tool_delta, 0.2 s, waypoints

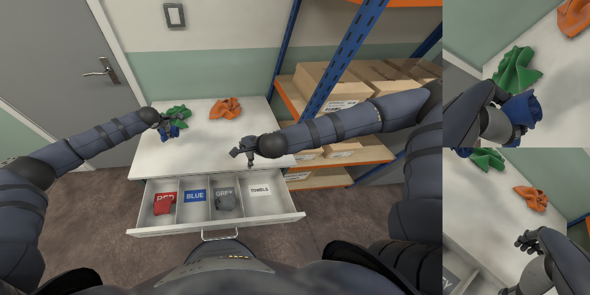R 102 502 346, 1 100 0, -23 0 97, 76, tips 15 1 124, 21 92 125, 4 92 126, -12 93 122, -28 95 107. L -253 527 500, 0 100 1, 17 1 -98, 11, tips 15 -29 125, 21 -56 126, 4 -55 126, -13 -48 122, -27 -49 110. Base. Head -5 52. Camera 1405, 0 79 62, 100 0 0

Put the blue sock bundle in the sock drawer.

R500500500500500500501t500500500i500500500m500500500r500500500l500500500 L525542484500500498489t499495499i500504498m499501499r500500500l500499500 B501500500 E500500
